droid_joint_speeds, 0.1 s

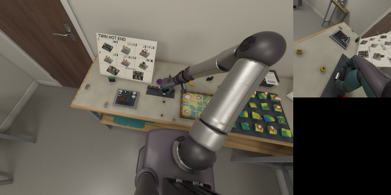R joints 23 53 25 106 33 33 -126, 458 95 44, 0 0 -100, 0 100 0, 17, tips 15 24 125, 15 69 125, 7 43 74, -10 40 66, -22 40 59. Torso joints 774. Base. Camera 6 162 791, 46 7 -88, 14 -99 0

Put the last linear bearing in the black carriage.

[0.00, 0.08, 0.01, 0.00, 0.05, -0.11, 0.00, 0.82, 0.000, 0.000, 0.000, 0.000, 0.000, 0.000, 0.000, 0.000, 0.000, 0.000, 0.000, 0.000, 0.000, 0.000, 0.000, 0.000, 0.000, 0.000, 0.00]
